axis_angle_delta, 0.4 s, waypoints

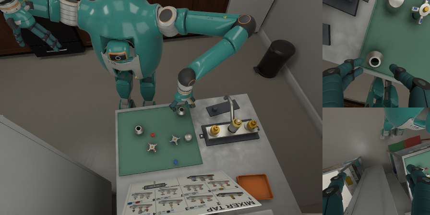R 289 -247 389, 0 0 -100, 0 100 0, 126, tips 0 -75 146, 12 74 147, -12 74 147. L 317 338 78, -1 -1 -100, 55 -84 1, 56, tips 0 37 145, 12 -36 146, -12 -36 146. Base. Camera 795 306 877, -50 -7 -86, -13 99 -1

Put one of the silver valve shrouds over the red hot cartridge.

left position: 0.1 0.3 -4.0; rotation: 0.87 -0.49 0.00 0.7; thumb: 0.0 0.0 0.0; index: 0.0 0.0 0.0; middle: 0.0 0.0 0.0
base: 0.0 0.0 0.0
